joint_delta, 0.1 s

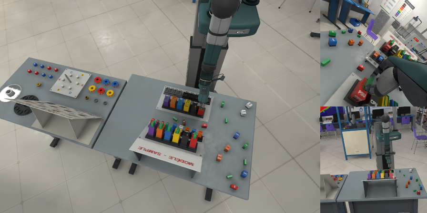R joints 10 61 132 -51 4, 443 -47 109, 1 4 -100, 97 -23 0, 13, tips 15 27 124, 16 64 125, 7 45 63. Torso joints 857. Base. Camera 1026 -186 1044, -51 -10 -86, -11 99 -5

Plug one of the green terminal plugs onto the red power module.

R501504498498498487t502522493i503479492m500500500 B500500500
